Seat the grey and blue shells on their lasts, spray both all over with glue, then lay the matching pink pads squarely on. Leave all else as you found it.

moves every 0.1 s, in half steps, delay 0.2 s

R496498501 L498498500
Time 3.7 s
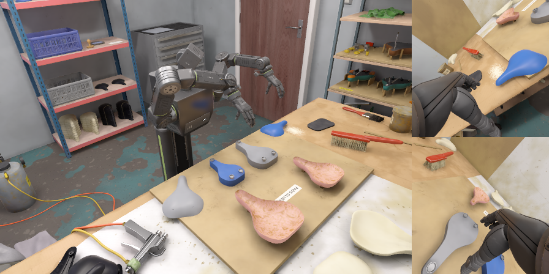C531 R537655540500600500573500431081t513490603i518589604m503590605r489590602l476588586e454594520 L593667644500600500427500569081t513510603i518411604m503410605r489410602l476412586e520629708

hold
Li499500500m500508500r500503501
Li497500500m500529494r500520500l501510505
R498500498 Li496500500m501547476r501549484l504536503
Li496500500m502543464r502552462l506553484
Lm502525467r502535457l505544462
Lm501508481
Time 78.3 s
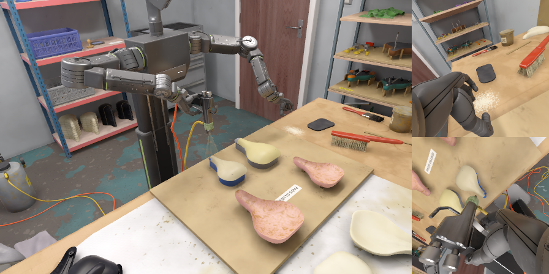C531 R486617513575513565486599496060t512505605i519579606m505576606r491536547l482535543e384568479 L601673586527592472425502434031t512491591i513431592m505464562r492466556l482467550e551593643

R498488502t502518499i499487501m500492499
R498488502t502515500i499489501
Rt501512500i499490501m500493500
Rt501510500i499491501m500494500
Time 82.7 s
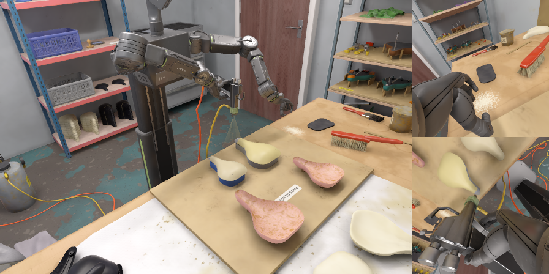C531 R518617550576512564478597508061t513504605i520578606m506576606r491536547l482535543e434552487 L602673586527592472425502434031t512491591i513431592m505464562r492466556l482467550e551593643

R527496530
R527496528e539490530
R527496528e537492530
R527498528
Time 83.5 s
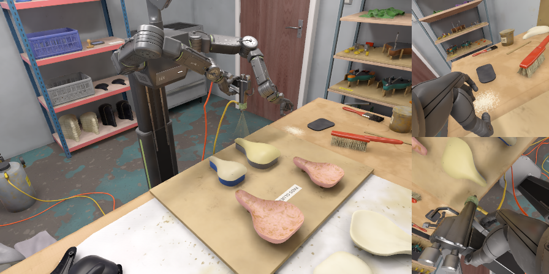C531 R529616560576512564479597507061t513504605i520578606m506576606r491536547l482535543e447549496 L601673586527592472425502434031t512491591i513431592m505464562r492466556l482467550e551593643

R512496514
R508498511
hold
hold
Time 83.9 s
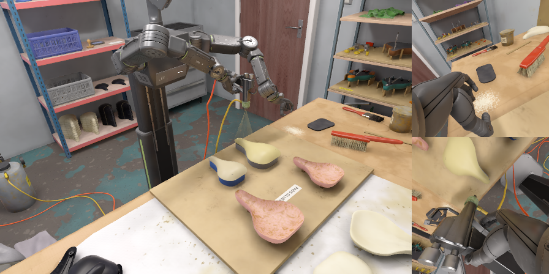C531 R533616563576512564479597508061t513504605i520578606m506576606r491536547l482535543e451549499 L601673586527592472425502434031t512491591i513431592m505464562r492466556l482467550e551593643

R496496501
hold
hold
hold
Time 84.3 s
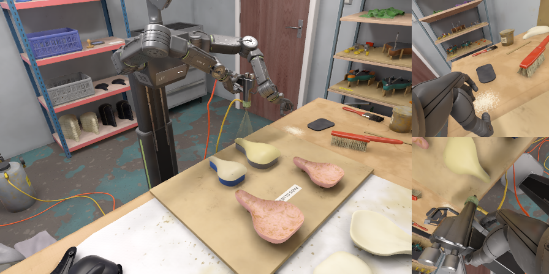C531 R534616564576512564479597508061t513504605i520578606m506576606r491536547l482535543e452550500 L601673586527592472425502434031t512491591i513431592m505464562r492466556l482467550e551593643

hold
R494496499
hold
hold
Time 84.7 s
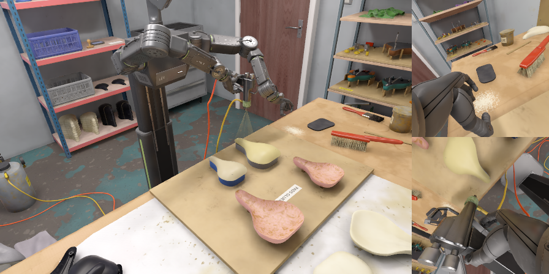C531 R534616564576512564479597508061t513504605i520578606m506576606r491536547l482535543e452549500 L601673586527592472425502434031t512491591i513431592m505464562r492466556l482467550e551593643

hold
hold
hold
R493498497t501520498i500487500m499490499
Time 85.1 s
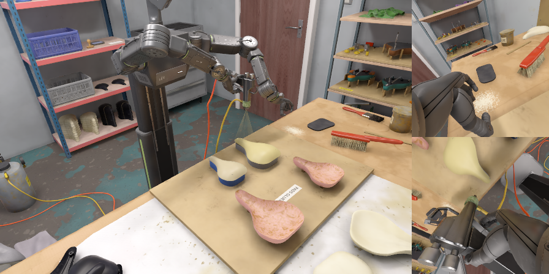C531 R534616564576512564479597508061t513504605i520578606m506576606r491536547l482535543e451549500 L601673586527592472425502434031t512491591i513431592m505464562r492466556l482467550e551593643

R488496492t501516499i500489501m499492500
R479496483t501513500i500491501m499494500
R471494474t501511500i499492501
R464494467t501509500i499492500m499494499
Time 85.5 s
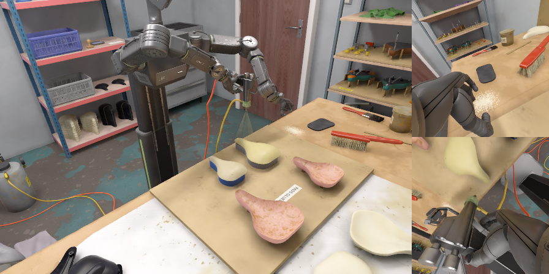C531 R533616563576512564479597508061t512504605i520579606m506576606r491536547l482535543e451549499 L602673586527592472425502434031t512491591i513431592m505464562r492466556l482467550e551593643

R462492464t501508500
R459494462t501507500m499494499
R459492462i499492501
R462494464i499493501
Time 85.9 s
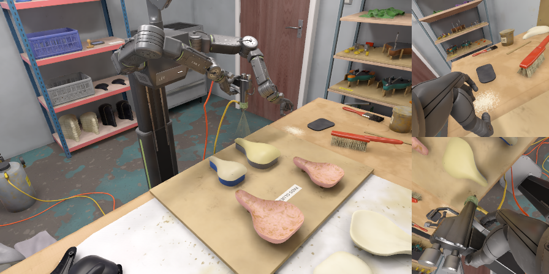C531 R529616559576512564479597508063t512503605i520580605m505578606r491536547l482535543e446549495 L601673586527592472425502434031t512491591i513431592m505464562r492466556l482467550e551593643

R464494467t502508501
R471494474m500493500
R477496482
Rt501508500
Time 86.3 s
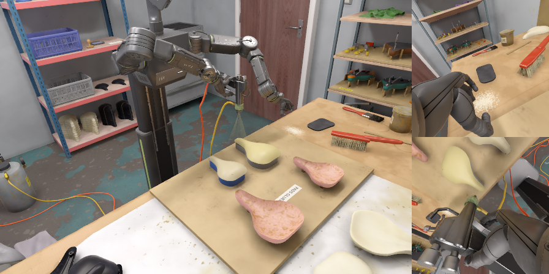C531 R523615553576512564479597508065t512502605i520580605m505579605r491536547l482535543e439550490 L601673586527592472425502434031t512491591i513431592m505464562r492466556l482467550e551593643

R491496495
Rt500507500m500493500
hold
hold
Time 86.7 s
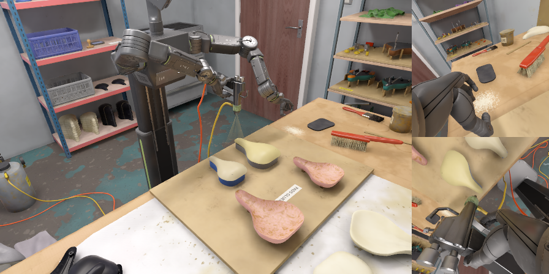C531 R521615550576512564479597508066t513501605i520580605m505579605r491536547l482535543e436550489 L601673586527592472425502434031t512491591i513431592m505464562r492466556l482467550e551593643

hold
hold
hold
hold
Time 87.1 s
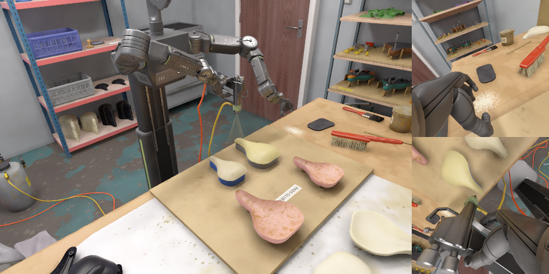C531 R521615550576512564479597508066t513501604i520580605m505579605r491536547l482535543e435550488 L601673586527592472425502434031t512491591i513431592m505464562r492466556l482467550e551593643

R493498495
R488498488
R478498475i499494501m500494500
R467498463t501507501
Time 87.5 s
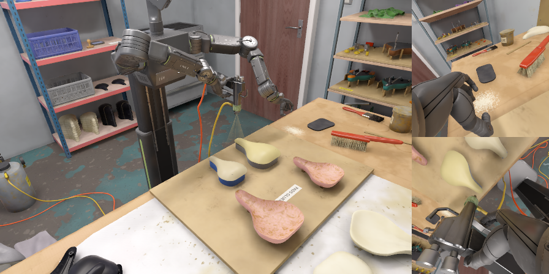C531 R521615550576512564479597508066t513501604i520580605m505579605r491536547l482535543e435550488 L601673586527592472425502434031t512491591i513431592m505464562r492466556l482467550e551593643

R460496452
R456496444
R454496443
R452498443
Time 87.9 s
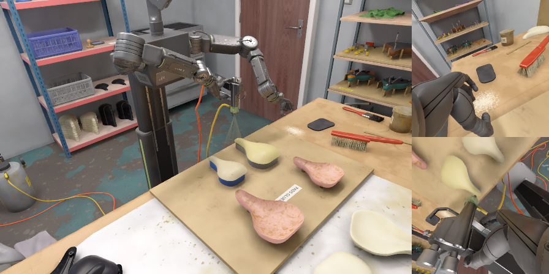C531 R517615545576512564479597508067t513500605i520581605m505580605r491536547l482535543e429552485 L601673586527592472425502434031t512491591i513431592m505464562r492466556l482467550e551593643

R452498441
R454498441
R454498441
R454498441
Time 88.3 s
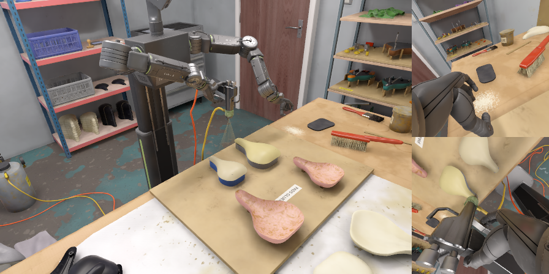C531 R510615536576512564479597508067t513501605i520581605m505580605r491536547l482535543e418557480 L601673586527592472425502434031t512491591i513431592m505464562r492466556l482467550e551593643

R454498441
R454498441e438520494
R454496441
R454496443
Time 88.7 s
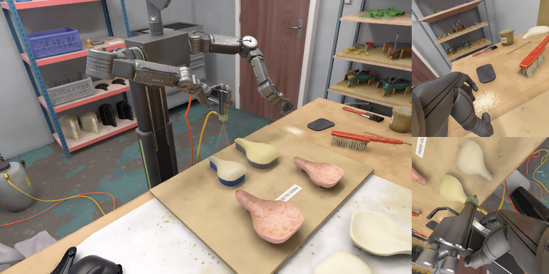C531 R503615526576512564479597508067t513501605i520581605m505580606r491536547l482535543e406561477 L601673586527592472425502434031t512491591i513431592m505464562r492466556l482467550e551593643

R457498446
R459498450
R467498461
R477496473t500506500
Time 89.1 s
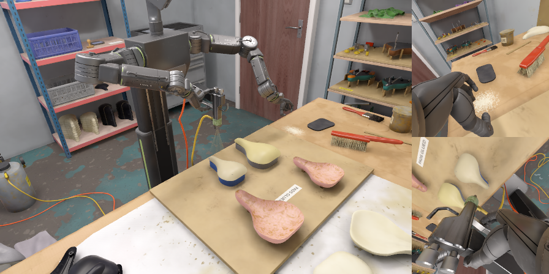C531 R496615516576512564479597508067t513501605i520581605m505580606r491536547l482535543e396564477 L601673586527592472425502434031t512491591i513431592m505464562r492466556l482467550e551593643

R486496486
hold
R496498499
hold
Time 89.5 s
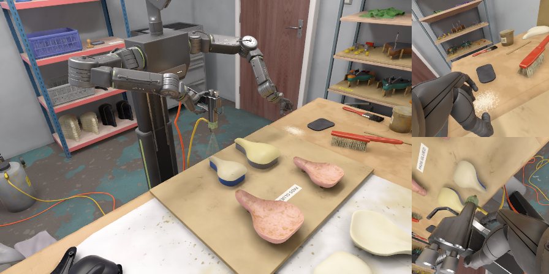C531 R492615511576511564479597508068t513500605i520581605m505580606r491536547l482535543e391567477 L601673586527592472425502434031t512491591i513431592m505464562r492466556l482467550e551593643

hold
hold
hold
R498498502
